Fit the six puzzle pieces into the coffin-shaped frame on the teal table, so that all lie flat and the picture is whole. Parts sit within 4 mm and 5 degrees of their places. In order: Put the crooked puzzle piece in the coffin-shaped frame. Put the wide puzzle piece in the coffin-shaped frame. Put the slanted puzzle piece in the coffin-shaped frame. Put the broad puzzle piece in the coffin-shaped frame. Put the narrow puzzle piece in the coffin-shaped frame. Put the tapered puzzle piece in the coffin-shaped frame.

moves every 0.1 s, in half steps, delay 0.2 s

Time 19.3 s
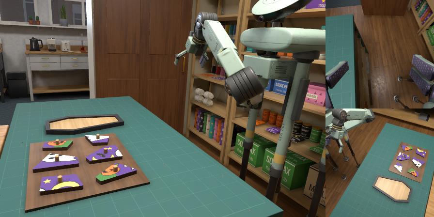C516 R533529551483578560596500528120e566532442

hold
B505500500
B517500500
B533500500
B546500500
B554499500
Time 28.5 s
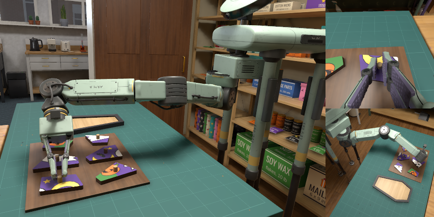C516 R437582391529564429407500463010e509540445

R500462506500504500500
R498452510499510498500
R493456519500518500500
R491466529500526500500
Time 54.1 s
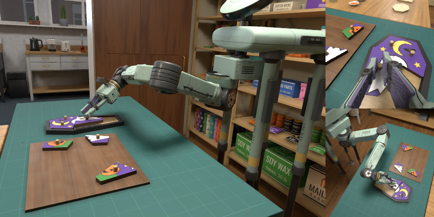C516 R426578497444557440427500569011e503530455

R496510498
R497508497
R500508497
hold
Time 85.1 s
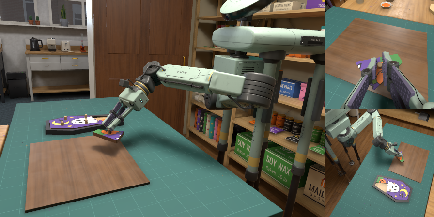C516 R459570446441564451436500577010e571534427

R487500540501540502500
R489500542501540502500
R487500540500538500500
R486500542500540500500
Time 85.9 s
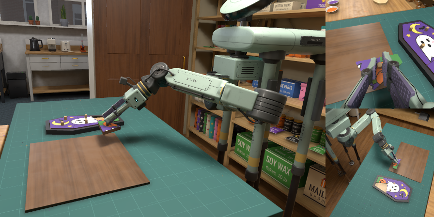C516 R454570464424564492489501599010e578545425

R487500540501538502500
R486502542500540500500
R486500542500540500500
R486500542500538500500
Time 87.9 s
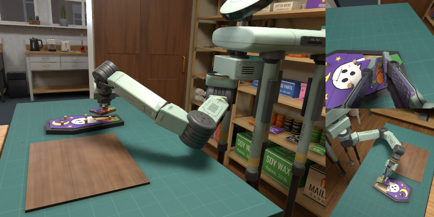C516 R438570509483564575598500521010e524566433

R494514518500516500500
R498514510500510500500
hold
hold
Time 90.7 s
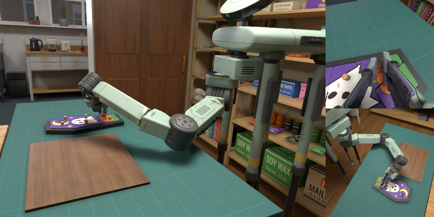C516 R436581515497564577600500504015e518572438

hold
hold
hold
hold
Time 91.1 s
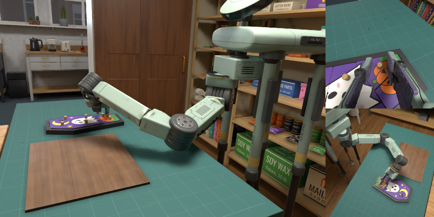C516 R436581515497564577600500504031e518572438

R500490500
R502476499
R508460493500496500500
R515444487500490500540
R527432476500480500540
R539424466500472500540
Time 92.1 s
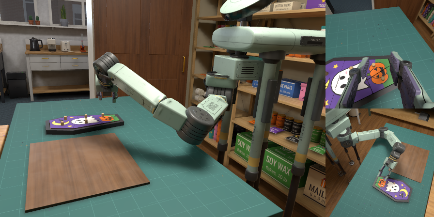C516 R446559507479564573596500528054e535560428

R550464457502466499540e592474481
R545482461500470500540
R532494472500478500535
R518498481502486499500
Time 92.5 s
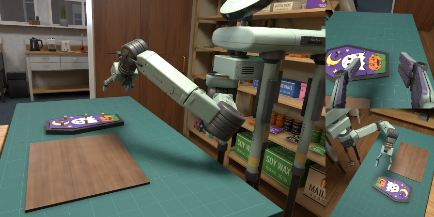C516 R457549497459564565585500553089e555555424

R508500491
hold
hold
hold
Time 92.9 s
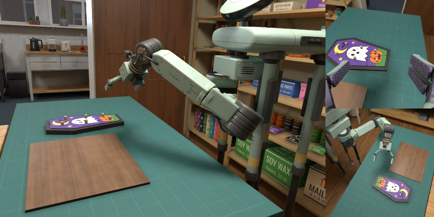C516 R461549493454564561580500561120e560554423

hold
hold
hold
hold
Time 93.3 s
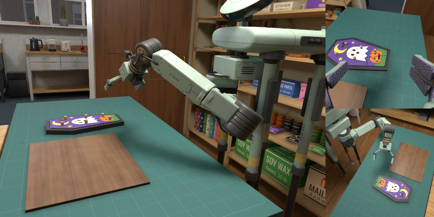C516 R461549493454564561580499560120e560554423

hold
hold
hold
hold
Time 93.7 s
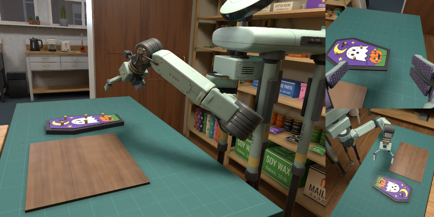C516 R461549493454564561580499560120e560554423

done
